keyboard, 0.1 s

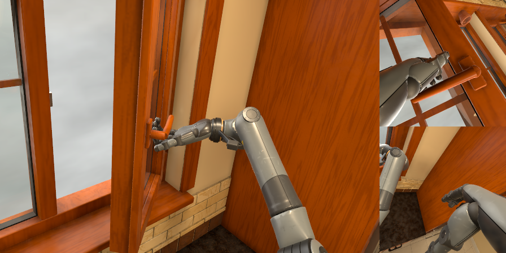R 428 200 506, 0 100 0, 3 0 100, 96, tips 17 -13 122, 29 106 123, 6 107 125, -18 107 121. L -29 353 757, -82 -58 -5, 58 -81 -14, 0, tips 67 -95 79, 27 -81 105, 6 -85 111, -16 -79 105. Camera 2054, 6 44 90, 99 -12 0

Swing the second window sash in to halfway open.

L> d10 f12 w2
